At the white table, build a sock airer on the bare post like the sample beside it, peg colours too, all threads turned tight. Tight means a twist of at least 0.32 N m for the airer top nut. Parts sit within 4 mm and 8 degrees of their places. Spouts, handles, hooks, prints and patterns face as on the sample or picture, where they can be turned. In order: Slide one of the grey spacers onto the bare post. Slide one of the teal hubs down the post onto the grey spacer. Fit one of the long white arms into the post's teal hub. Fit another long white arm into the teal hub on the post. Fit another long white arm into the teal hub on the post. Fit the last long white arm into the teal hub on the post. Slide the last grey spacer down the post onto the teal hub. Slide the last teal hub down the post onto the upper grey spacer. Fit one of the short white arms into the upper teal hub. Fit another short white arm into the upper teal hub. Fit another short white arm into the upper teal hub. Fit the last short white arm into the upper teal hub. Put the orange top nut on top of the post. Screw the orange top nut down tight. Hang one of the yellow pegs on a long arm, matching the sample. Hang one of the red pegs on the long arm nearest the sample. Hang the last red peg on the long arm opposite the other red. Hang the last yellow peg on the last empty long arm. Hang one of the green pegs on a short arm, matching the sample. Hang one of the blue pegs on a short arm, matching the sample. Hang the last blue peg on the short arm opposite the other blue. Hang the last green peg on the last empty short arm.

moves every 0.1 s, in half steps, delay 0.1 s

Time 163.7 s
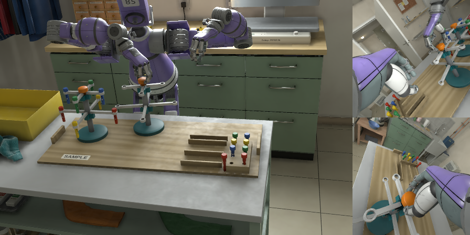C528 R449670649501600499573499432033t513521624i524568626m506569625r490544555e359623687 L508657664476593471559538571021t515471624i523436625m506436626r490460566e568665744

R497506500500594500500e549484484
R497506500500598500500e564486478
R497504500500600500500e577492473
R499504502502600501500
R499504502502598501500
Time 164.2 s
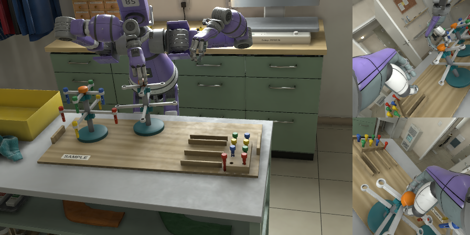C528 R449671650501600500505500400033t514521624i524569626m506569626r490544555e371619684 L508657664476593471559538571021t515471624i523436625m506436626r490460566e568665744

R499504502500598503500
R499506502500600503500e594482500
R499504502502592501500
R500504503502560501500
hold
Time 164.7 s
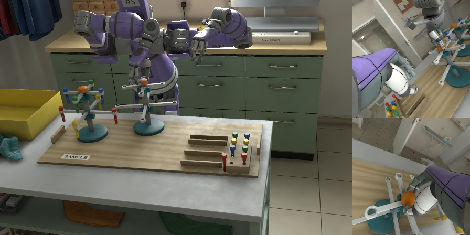C528 R449671649500600500428500430033t514521624i524569626m506569626r490544555e393615682 L508657664476593471559538571021t515471624i523436625m506436626r490460566e568665744

R500504503500504500500
hold
hold
R502502501t502512498i498493498m501495498
R502500501502494501500t501504499i499498499m500498499
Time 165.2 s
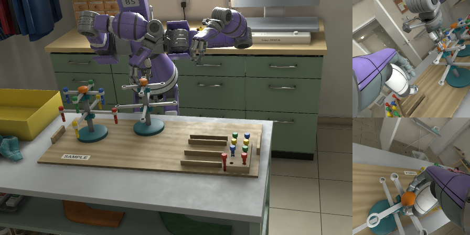C528 R449671649500600499421500438033t514521624i524569626m506570626r490544555e396615682 L508657664476593471559538571021t515471624i523436625m506436626r490460566e568665744

R502500501502456501500t500499500i500501500m500501500e466494505
R500500500503414500500t500498500
R499500502501390498500t500498500i500501500m500501500
R499500502500388500500t500498500i500502500m500502500e394526501
R502502501500386500500t500495500i500507500m500507500r500499502
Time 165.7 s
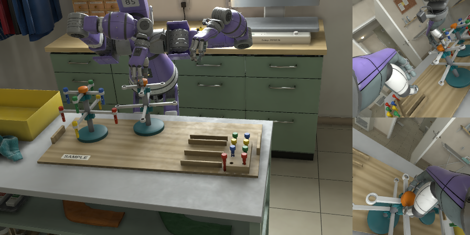C528 R449671650500600500470500405038t515519624i524571626m506571626r490544555e384616683 L508657664476593471559538571021t515471624i523436625m506436626r490460566e568665744

R502500501500384500500t500496500i500507500r500499505e398550504
R498500499501388498500t500499500i500505499m500504499r500499505
R498500499501390498500i500501499r500499505
R498502499501392498500m501499500r500499505e451568496
R500500497501388498500r500499504
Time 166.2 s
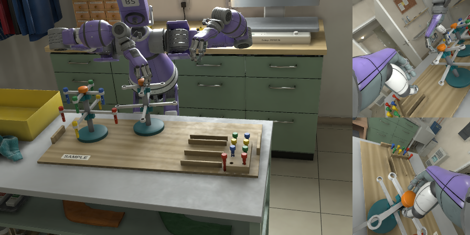C528 R449671650499600500566500425047t515516624i524578625m506577625r490542561e361629683 L508657664476593471559538571021t515471624i523436625m506436626r490460566e568665745

R500500497501390498500r500499504
R500500497500388500500r500499502
R500502500500386500500
R502500501500386500500e571532461
R500500500500386500500
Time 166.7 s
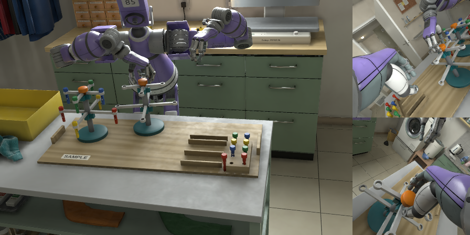C528 R449671650500600500599500514046t515516624i524577625m507577625r490540566e362646676 L508657664476593471559538571021t515471624i523436625m506436626r490460566e568665744

R501500498500386500500t500502500i499498500m500497500
R502502501499386502500t500505500i499496500m500495500e610492477
R502502501499390502500i500496500m500495500
R500500500499426502500t500504500i500496500m500496500e575480493
R500504500500474503500t500504500i500496500
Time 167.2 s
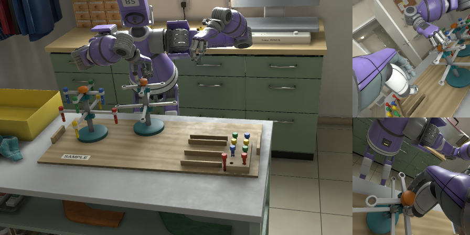C528 R449671650502600501544499590038t515520624i524574625m507572625r490540566e387648670 L508657664476593471559538571021t515471624i523436625m506436626r490460566e568665744

R498502499498534503500t500513498i499495499m499494498r500500499
R498502499498584503500t502529491i499488497m499486494r500500497e414504508
R497502500499608502500t504539485i498483495m499481492
R499500502500614500500t504534488i498484496m500483494r500500497
R500500500501616498500t504532489r500500497e395482537
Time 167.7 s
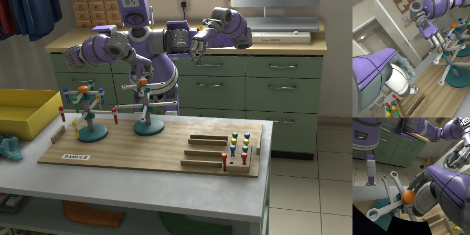C528 R449671650499600500583501556032t515524624i524571625m506570625r490541563e378647671 L508657664476593471559538571021t515471624i523436625m506436626r490460566e568665744

R500500500501614498500t503527491i498486497m500485495
R502500501500612500500t503522494i499490498m499488497r500500497
R502500501498612499500t502516497i499493499m499491498r500500497
R502500501498610499500t502509499i499496500m500494499e477428538
R502500501500608500500t502507499i499498500m500496499r500501497
